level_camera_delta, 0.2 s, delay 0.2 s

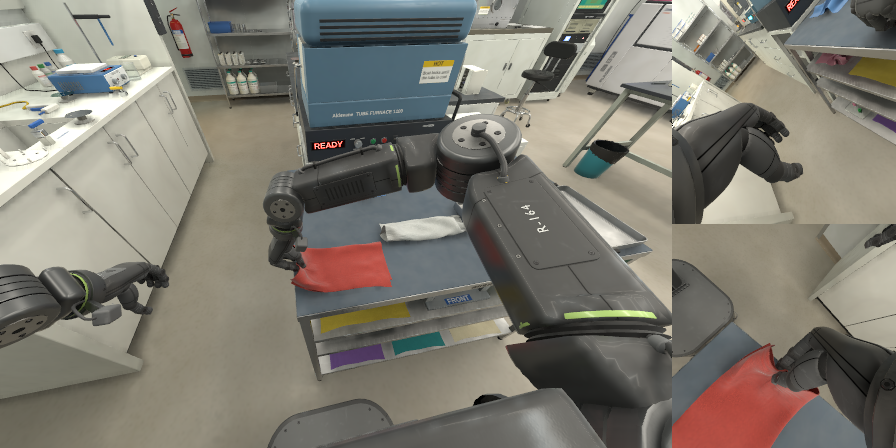R -86 452 295, 47 88 10, -86 48 -17, 0, tips 13 32 105, 17 43 106, 4 41 105, -11 39 102, -23 40 92. L -351 412 201, 0 100 0, 3 0 -100, 40, tips 12 -13 104, 18 -66 105, 3 -66 105, -11 -66 102, -23 -67 92. Base. Camera 503, 0 72 69, 100 0 0

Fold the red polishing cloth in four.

R525466505496500520500t501515494i499490496m500496498r500500500l500500500 L501500500500500500501t500500500i500500500m500500500r500500500l500500500 B500500500
